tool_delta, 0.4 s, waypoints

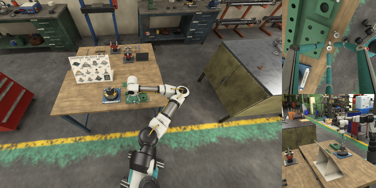R -69 921 530, 0 100 0, -5 -1 -100, 32, tips 0 -22 199, 19 11 199, -19 11 199. Base. Head -76 56. Camera 987, 0 83 55, 100 0 0

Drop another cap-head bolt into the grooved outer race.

R500500506500500500497t500502500i498499500m502499500 B500500500
